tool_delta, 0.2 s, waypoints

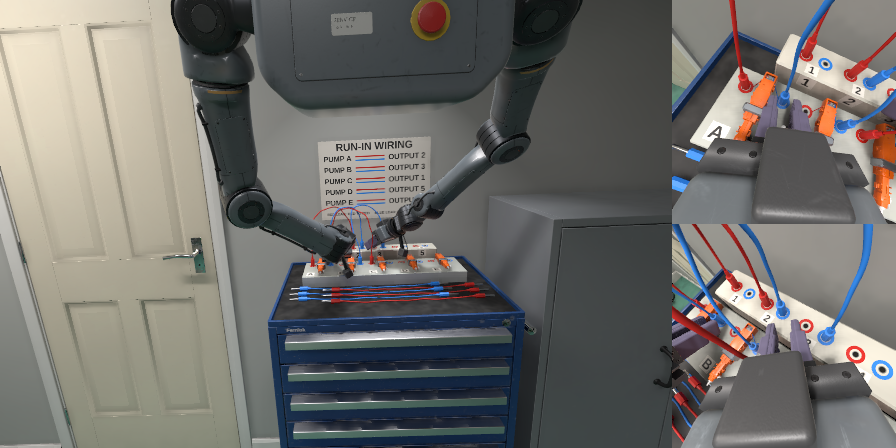R 111 363 1178, -54 58 61, 75 0 66, 21. L -33 394 1118, -17 58 80, 97 -3 23, 21. Base. Camera 463, -1 23 97, 100 5 0

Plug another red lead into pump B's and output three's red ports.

R443494407490502494500 L501499456504499509500 B500500501
